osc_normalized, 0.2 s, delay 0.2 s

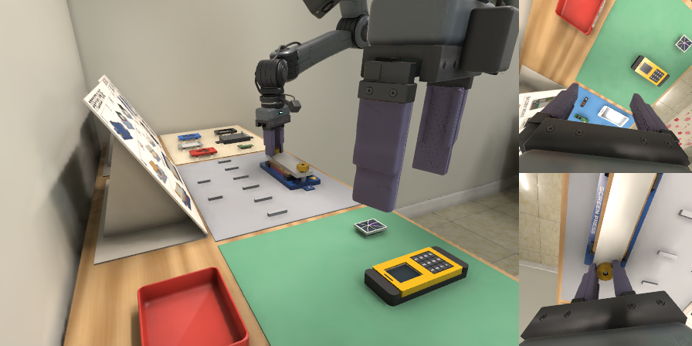R 264 -254 49, 0 0 -100, 97 25 0, 27. L 549 327 216, 5 -3 -100, -98 -18 -4, 94. Base. Camera 776 464 311, -50 -79 -35, -83 55 -5

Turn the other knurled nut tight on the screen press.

[0.006, 0.000, 0.000, 0.000, 0.002, -0.381, 1.00, 0.000, 0.000, 0.000, 0.000, 0.000, 0.000, -1.00, 0.000, 0.000, 0.000]
